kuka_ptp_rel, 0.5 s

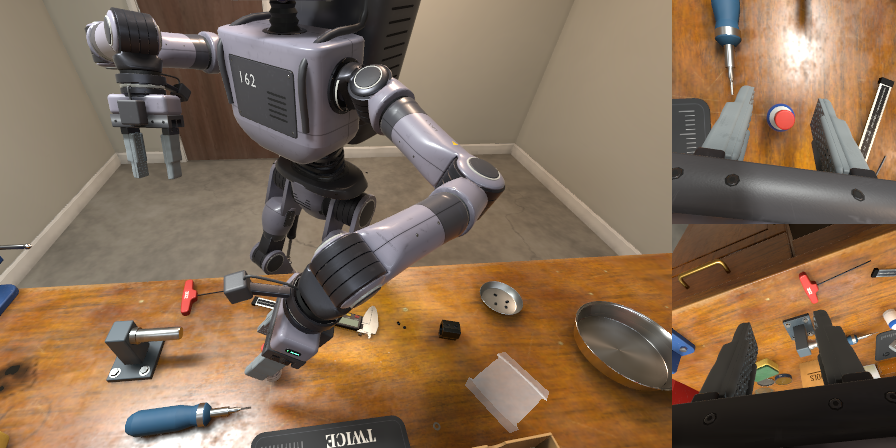R joints 101 2 -80 83 -94 86 -134, 454 80 206, 27 23 -94, -59 81 2, 50. L joints 56 67 -48 81 -81 76 -48, 514 410 77, 31 -43 -85, -82 -58 -1, 51. Torso joints 378. Camera 625 624 497, -59 -48 -65, -64 77 2

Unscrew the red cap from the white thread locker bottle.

L: PTP_REL {A1 0.15, A2 -0.04, A3 -0.07, A4 0.08, A5 -0.30, A6 0.15, A7 0.29}
L: GRIP(5.5)
